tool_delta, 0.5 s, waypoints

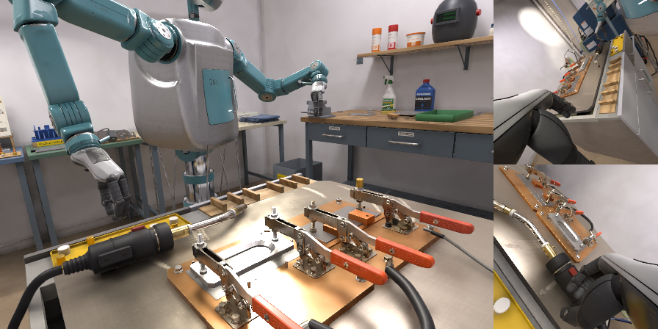R -293 234 597, 0 100 -1, 76 0 -65, 22, tips 15 28 124, 24 65 125, 7 66 125. L 286 115 1280, -3 98 -17, 16 18 97, 96, tips 15 12 123, 21 -106 124, 4 -106 125. Base. Camera 1119, -1 24 97, 100 6 0

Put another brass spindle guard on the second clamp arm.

R404416555500500493499t500501500 L500500500500500500500 B500500500
